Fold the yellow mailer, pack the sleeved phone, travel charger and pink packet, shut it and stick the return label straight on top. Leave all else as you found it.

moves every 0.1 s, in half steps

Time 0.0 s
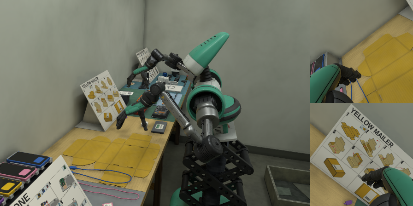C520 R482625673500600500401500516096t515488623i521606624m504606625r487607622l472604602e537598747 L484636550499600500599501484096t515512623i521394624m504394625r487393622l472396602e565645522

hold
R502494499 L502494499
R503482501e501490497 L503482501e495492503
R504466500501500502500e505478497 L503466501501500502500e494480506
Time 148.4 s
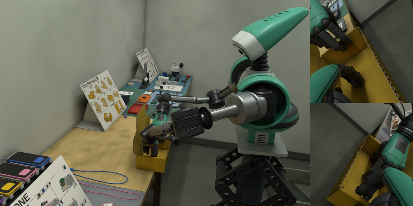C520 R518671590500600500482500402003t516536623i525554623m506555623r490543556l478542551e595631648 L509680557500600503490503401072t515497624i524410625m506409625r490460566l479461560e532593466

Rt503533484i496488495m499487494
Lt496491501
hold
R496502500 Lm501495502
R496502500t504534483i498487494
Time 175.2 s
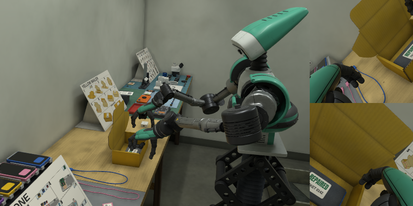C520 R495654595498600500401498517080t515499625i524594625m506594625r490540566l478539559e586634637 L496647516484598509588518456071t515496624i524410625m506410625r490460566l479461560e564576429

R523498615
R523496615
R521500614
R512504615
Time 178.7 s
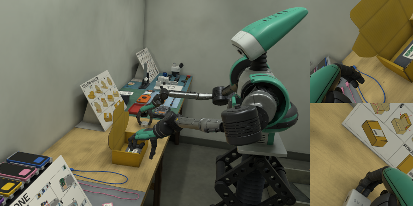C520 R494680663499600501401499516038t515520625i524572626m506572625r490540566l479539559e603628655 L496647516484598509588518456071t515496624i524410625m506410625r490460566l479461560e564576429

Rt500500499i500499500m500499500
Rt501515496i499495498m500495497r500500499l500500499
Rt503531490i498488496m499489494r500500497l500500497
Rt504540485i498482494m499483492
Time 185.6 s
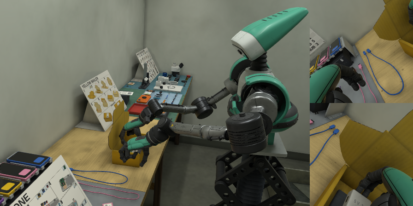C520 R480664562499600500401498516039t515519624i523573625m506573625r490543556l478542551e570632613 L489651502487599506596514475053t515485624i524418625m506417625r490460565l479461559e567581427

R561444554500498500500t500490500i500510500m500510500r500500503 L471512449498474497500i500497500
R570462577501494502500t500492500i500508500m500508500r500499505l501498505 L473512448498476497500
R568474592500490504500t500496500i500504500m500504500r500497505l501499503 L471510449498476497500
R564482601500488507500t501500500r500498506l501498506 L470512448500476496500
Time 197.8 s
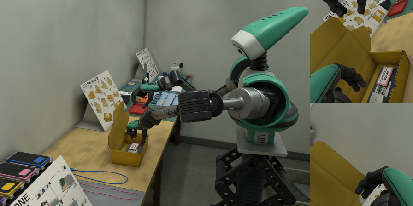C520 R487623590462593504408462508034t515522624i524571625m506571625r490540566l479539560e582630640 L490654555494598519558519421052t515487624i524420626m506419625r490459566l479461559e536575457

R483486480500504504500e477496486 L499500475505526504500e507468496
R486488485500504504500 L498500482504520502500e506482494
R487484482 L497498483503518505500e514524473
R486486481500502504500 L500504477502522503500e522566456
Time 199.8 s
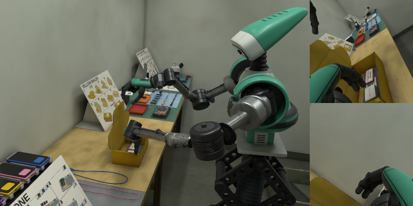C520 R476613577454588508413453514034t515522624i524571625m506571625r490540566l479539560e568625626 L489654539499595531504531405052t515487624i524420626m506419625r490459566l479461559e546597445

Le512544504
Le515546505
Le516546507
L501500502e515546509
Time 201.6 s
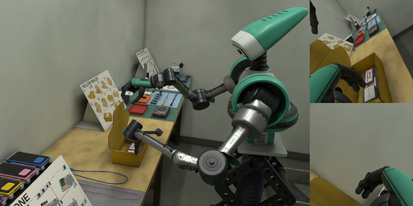C520 R476613577454588508413453514034t515522624i524571625m506571625r490540566l479539560e568625626 L489654539500595531505531405052t515487624i524420626m506419625r490459566l479461560e556626455

R500496500e487512498 L500498500e497516495
Re483518499 L500498500e493522493
Re480518498 Le490522492
Re477522497 Le490526492
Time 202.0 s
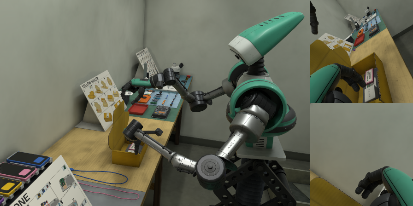C520 R476613577454588508413453514034t515522624i524571625m506571625r490540566l479539560e565628625 L489654539500595531505531405052t515487624i524420626m506419625r490459566l479461560e554630454

Re475526494 Le488530491
Re472528493 L500496500e486534492
Re470528493 Le486536492
R500496500e468526494 Le484534493
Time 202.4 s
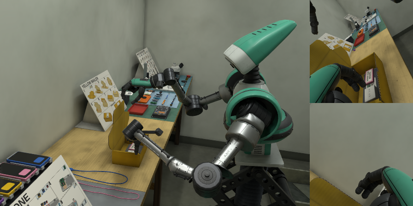C520 R476613577454588508413453514034t515522624i524571625m506571625r490540566l479539560e560634624 L489654539499595531505531405052t515487624i524420626m506419625r490459566l479461560e552636452

Re468526494 L498496501e484534493
Re469526491 L498496501502500499500e482534494
Re469526491 Le482536494
R500498500e470524493 Le482534494
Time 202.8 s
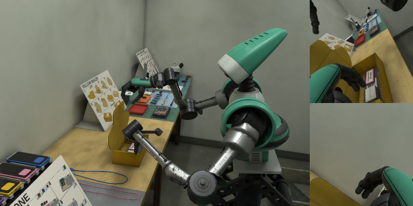C520 R476613577454588508413453514034t515522624i524571625m506571625r490540566l479539560e554639623 L489654539500595531505531405052t515487624i524420626m506419625r490459566l479461560e548643451

R500500500e472520493 L500500500e483532496
Re477516493 L500500500e486526497
R501500502e482512494 Le490520499
Re486510497 Le493516500
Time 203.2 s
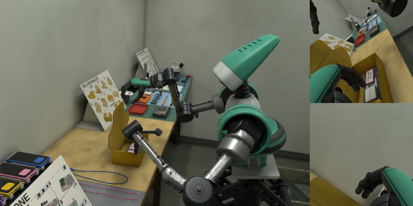C520 R476613577454588508413453514034t515522624i524571625m506571625r490540566l479539560e549643621 L489654539500595531505531405052t515487624i524420626m506419625r490459566l479461560e545648450

L500502500
L500502500
hold
hold
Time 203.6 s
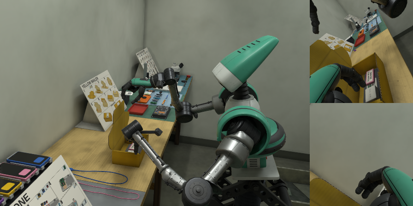C520 R476612577453588508413453514034t515522624i524571625m506571625r490540566l479539560e548643621 L489654539500595531505531405052t515487624i524420626m506419625r490459566l479461560e544649450

hold
hold
R483506499501498502500t500501500m500499500e498494513 L493512516501510502500t500497500i500504500m500504500
R466510498500494504500i500499500e499488524 L486524530504522502500t500491500i500509500m500509500
R457514498500492504500e500484531 L482532537506528501500t500496500i500502500m500502500
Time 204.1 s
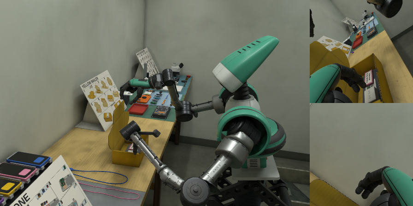C520 R473614576452588507413452512033t515523624i524571625m506571625r490540566l479539560e548642624 L488656542501595532498532405046t515484624i524424626m506423626r490459566l479461560e542651454

R462516500499494503500e503484528 L483530534506528501500t501483497i499508499m500507498r500500498l500500498
R475520501499496503500e505494520 L491530524503518501500t500498500i500504500m500504500r499500500l501500500
R486524499e507508512 L497532514500508500500t500497500i500505500
R491528501e509516506 L500534504t500499500i500502500m500501500r500500501l500500501
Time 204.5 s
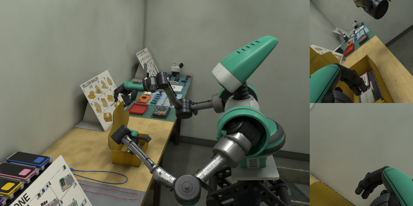C520 R467617576451587506414450510032t515523624i524570625m506571625r490540566l479539560e549641628 L486662547506594534485534407032t515476624i523430626m506429625r490460565l479461559e538654461

R493528500 L500532500t501483496i499509498m500507498r500500498l500500498
R494528501 L500532500t500499500i500502500m500502500r500500501l500501500
R494526501 L500530500t501493499i500505499m500506499r500500499l500500499
R496518500 L501520502t499510502i501495501m500497501r500500501l500500501
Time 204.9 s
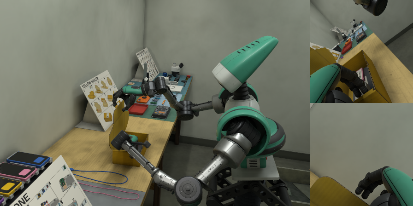C520 R465623576450587506414450510032t515523624i524570625m506571625r490540566l479539560e550644628 L485669547506594534485534407021t515469623i523435625m506433625r490460565l479461559e540656462

Lt499507502r500500501
L502500499t499507501
R503498501
hold
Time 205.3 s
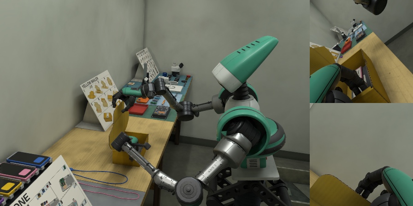C520 R465624576450587506414450510032t515523624i524570625m506571625r490540566l479539560e551644628 L486670547506594534485534407030t515476624i524431625m506431625r490460566l478461559e540656461

hold
Rt500502500i500498500m500497500 Lt500497500i500503500m500502500
Rt500505500i500496500m500495500 Lt500496500i500505500m500504500
Rm500495500 Lt500496500i500505500m500504500
Rt499504500i500496500m500495500 Lt500496500i500505500m500505500
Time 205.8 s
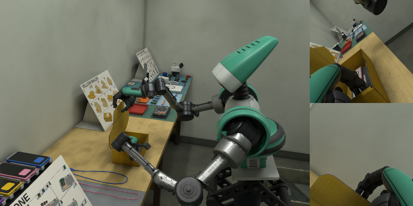C520 R465624576450587506414450510026t516526624i524567625m506567626r490540566l479539560e551644628 L486670547506594534485534407024t515473624i524434625m506433625r490460566l478461559e540656461

Rt499504500i500496500m500495500 Lt500497500i500505500m500505500
Rt500504500i500496500m500495500 Lt500497500i500505500m500505500
Rt500504500i500496500m500494500 Lt500497500i500506500m500505500
Rt500504500i500496500m500494500 Lt500497500i500506500m500505500
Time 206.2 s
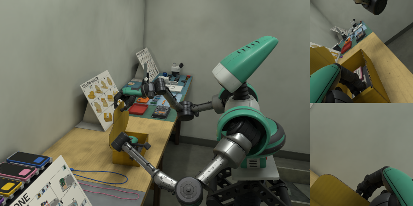C520 R465624576450587506414450510015t515532624i524562625m506560626r490540566l479539560e551644628 L486670547506594534485534407014t515469624i524441626m506440625r490460566l478461559e540656461

Rt500504500i500496500m500494500 Lt500496500i500506500m500505500
Rt500504500i500496500m500494499 Lt500496500i500501499m500505500
Rt500504500i500496500m500494499 Lt500501500m500503500
Rt500504500i500495500m500496500 Lt501487496i498509497m500506497r500500499l501500499
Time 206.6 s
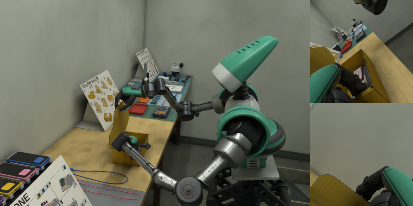C520 R465624576450587506414450510005t515536624i524557625m506553625r490540566l479539560e551644628 L486670547505594534485534407009t515467625i524443625m506444626r490460566l478461559e540656461

Rt500499500i500495500m499500500 Lt503473489i496517494m499512493r500500497l501500497
Rt500499500i500495500 Lt505463481i495521491m498517489
Rt500508498i499497499m500495498 Lt505465482r500500497
Rt502524491i497491496m500488494r500500498l500500498 Lt505465482i495521490m498518490r500500497l501500498
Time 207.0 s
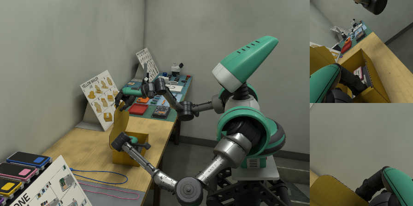C520 R465624576450587506414450510003t515535625i524554626m506553625r490540566l479539560e550644628 L486670547505594534485534407004t516464624i526445626m509445625r490460563l479461557e540656461

Rt504536482i496486492m499483490r500500497l501500497 Ll501499498
R500500500t505538479i496483491m497481488 Lr500500497l500499498
Rt505537480r500500497l501501497 Lr500500497l500500498
Rt505535481r500500497
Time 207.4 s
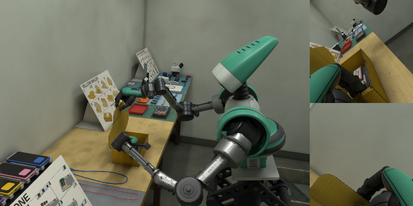C520 R465624576451587506414450510000t515540623i521553624m507552625r490540563l479539557e550644628 L486670547506594534485534407004t514464624i524445626m504445625r490460560l479460554e540656461

R503498501499500503500m498480488l500500498 Lr500499497l500499498
R509500499500498516500i499483492r500500497l500500498
R516502500502498529500
R524506497503496536500r500501497l500501498
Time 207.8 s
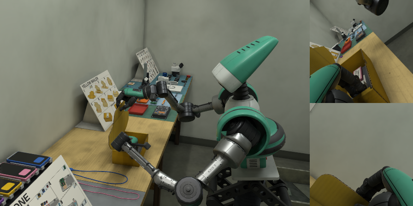C520 R466624576443582506419442509000t515539624i525553625m506551625r490540559l479540554e553647631 L486670547506594534485534407004t514464624i524445626m504445625r490459557l479459552e540656461

R526508496504496537500i495484493l500501498 Lr499499499l500499499
R527512495504496537500
R528516497502496538500r499501498l500501498
R530520496502494538500e552534531 Lr500498499
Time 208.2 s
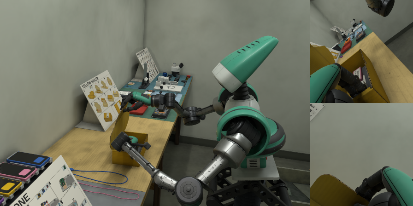C520 R471625576423564506436423505000t515539624i525553625m506551625r490541557l479541552e562655636 L486670547506594534485534407004t514464624i524445626m504445625r490458556l478458551e540656461

R532526495501494537500e554534530
R530532496503496536500i495483491r500502499e554534523
R528540497502496534500e555538518
R524546497502496534500e555534513
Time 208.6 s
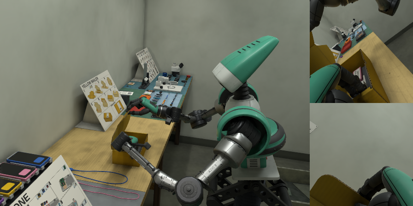C520 R477628575411545504455411502000t514541623i521554625m506552626r490543556l478541551e572662641 L486670547505594534485534407004t514464624i524445626m504445625r490457556l478458551e540656461

R518552498501496532500t506532482i500480490m498479486e550532509
R512556500500496531500e543526504
R507558500500496531500e534522502
R503556498498496532500i497484493m497479487e524516497
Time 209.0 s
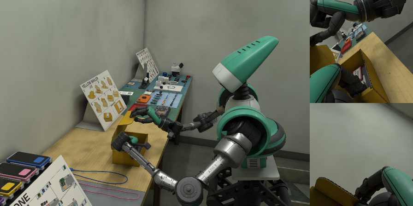C520 R481636574402520502480402501000t516540623i524552624m507552625r490543556l478541551e581667643 L486670547505594533485534407004t514464624i524445626m504445625r490457556l478458551e540656461

R499552498500496531500
R496538498500496519500t504536481i495489495
Ri493491496
R493518497
